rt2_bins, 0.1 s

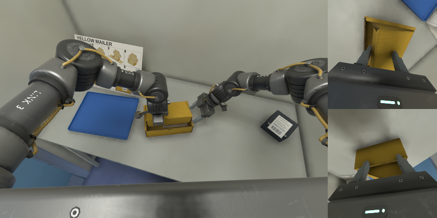R 536 -174 86, -3 51 -86, -100 -4 1, 76. L 499 13 129, 25 1 -97, 97 4 25, 57. Base. Camera 116 -2 826, 53 -2 -85, -3 -100 0

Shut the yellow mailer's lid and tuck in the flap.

0 128 128 128 128 128 128 79 123 128 126 127 138 128 110 128 128 128
